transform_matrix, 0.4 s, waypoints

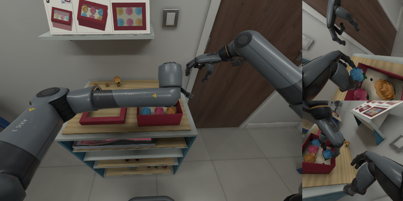R 621 -244 200, 9 15 -99, 53 83 17, 66, tips 17 5 123, 27 88 125, 6 88 125, -13 40 66. L 564 -113 148, 24 15 -96, -84 53 -13, 24, tips 16 -18 124, 26 -72 125, 6 -45 64, -14 -42 57. Base. Head -2 45. Camera 132 -3 522, 71 -2 -71, -3 -100 0
right matrix: -0.845 0.527 0.085 0.621 0.534 0.832 0.149 -0.244 0.008 0.172 -0.985 0.200; gripper: 0.066; thumb: 0.017 0.005 0.123; index: 0.027 0.088 0.125; middle: 0.006 0.088 0.125; ring: -0.013 0.040 0.066
left matrix: -0.489 -0.838 0.242 0.564 -0.836 0.530 0.145 -0.113 -0.250 -0.131 -0.959 0.148; gripper: 0.024; thumb: 0.016 -0.018 0.124; index: 0.026 -0.072 0.125; middle: 0.006 -0.045 0.064; ring: -0.014 -0.042 0.057
base: 0.000 0.000 0.000
head: -0.034 0.785

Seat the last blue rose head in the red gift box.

right matrix: -0.845 0.527 0.085 0.620 0.534 0.832 0.150 -0.244 0.008 0.172 -0.985 0.201; gripper: 0.065; thumb: 0.017 0.006 0.123; index: 0.027 0.087 0.124; middle: 0.006 0.087 0.125
left matrix: -0.489 -0.838 0.242 0.566 -0.835 0.530 0.145 -0.112 -0.250 -0.131 -0.959 0.125; gripper: 0.009; thumb: 0.018 -0.030 0.122; index: 0.025 -0.061 0.123; ring: -0.013 -0.042 0.057
